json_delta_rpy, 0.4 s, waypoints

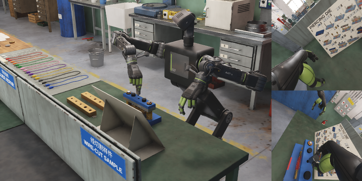R 439 3 197, 0 0 -100, 37 93 0, 11, tips 15 29 124, 16 65 125, 7 45 63, -10 42 56, -22 41 51. L 439 396 210, 0 0 -100, -100 -1 0, 68, tips 15 -5 124, 24 -88 126, 6 -89 125, -10 -40 66, -21 -39 59. Base. Camera 1504 1344 939, -56 -72 -41, -78 63 -3

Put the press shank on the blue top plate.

{"right": {"position": {"x": -0.2, "y": 0.5, "z": -3.8}, "rotation": {"roll": 0.3, "pitch": 0.3, "yaw": 0.5}, "grip": 0.00, "thumb": {"thumb_x": 1.1, "thumb_y": 12.6, "thumb_z": -3.6}, "index": {"index_x": 1.8, "index_y": -13.2, "index_z": -4.2}, "middle": {"middle_x": 0.0, "middle_y": 0.0, "middle_z": -0.1}, "ring": {"ring_x": -0.1, "ring_y": 0.2, "ring_z": -0.3}, "little": {"little_x": 0.7, "little_y": -0.9, "little_z": 0.6}}, "left": {"position": {"x": -0.1, "y": -0.5, "z": -0.2}, "rotation": {"roll": 0.1, "pitch": 0.0, "yaw": 0.0}, "thumb": {"thumb_x": -0.1, "thumb_y": 0.6, "thumb_z": -0.1}, "index": {"index_x": -0.1, "index_y": -0.7, "index_z": -0.1}, "middle": {"middle_x": 0.0, "middle_y": 0.2, "middle_z": 0.0}, "ring": {"ring_x": -0.1, "ring_y": -0.1, "ring_z": -0.4}, "little": {"little_x": -0.1, "little_y": -0.1, "little_z": 0.0}}, "base": {"forward": 0.0, "left": 0.1, "turn_left": 0.0}}
